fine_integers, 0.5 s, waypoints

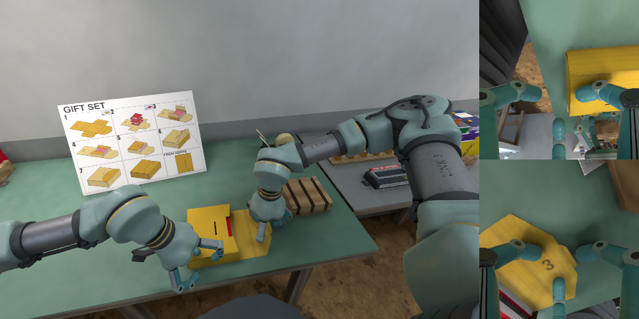R 413 -252 4, 0 1 -100, -96 -29 0, 48, tips 0 -32 133, 27 16 133, -27 16 132. L 363 -59 49, -9 -42 -90, 97 18 -18, 47, tips 0 31 132, 28 -16 133, -28 -16 132. Base. Camera 104 -36 556, 72 -31 -62, -40 -92 0
41322,-25207,436,-25156,18720,46,4760,0,-3224,13295,2735,1590,13250,-2744,1553,13246,36271,-5876,4872,18050,22479,-5903,4738,0,3087,13241,2786,-1578,13284,-2783,-1616,13220,0,0,0

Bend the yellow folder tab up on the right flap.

41328,-25106,59,-25102,18661,158,4765,0,-3256,13323,2672,1524,13270,-2735,1598,13293,36183,-5881,4453,18070,22552,-6030,4909,0,3301,13464,2727,-1616,13228,-2772,-1563,13223,11,1,2
